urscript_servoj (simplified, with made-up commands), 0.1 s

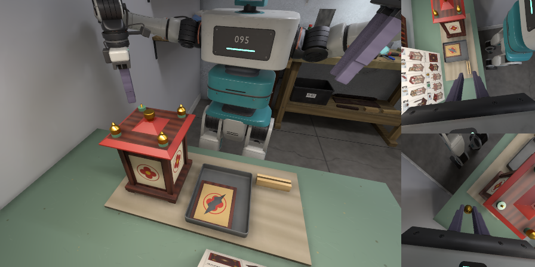R joints 118 67 -102 115 -74 99 -82, 385 -313 249, 0 0 -100, 77 64 0, 25. L joints 138 62 -101 101 -49 102 -36, 374 258 409, 3 -31 -95, -99 -11 0, 28. Torso joints 371. Base. Camera 840 122 552, -73 -28 -62, -37 93 1
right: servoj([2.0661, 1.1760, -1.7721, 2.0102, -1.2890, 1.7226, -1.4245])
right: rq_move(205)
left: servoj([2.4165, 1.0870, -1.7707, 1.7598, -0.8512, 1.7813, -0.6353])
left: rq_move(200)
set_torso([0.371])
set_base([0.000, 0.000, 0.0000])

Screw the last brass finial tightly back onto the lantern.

right: servoj([2.0662, 1.0885, -1.7187, 1.9457, -1.2479, 1.7585, -1.8615])
right: rq_move(217)
left: servoj([2.4162, 1.0869, -1.7706, 1.7576, -0.8508, 1.7822, -0.6368])
set_base([0.000, 0.000, -0.0002])
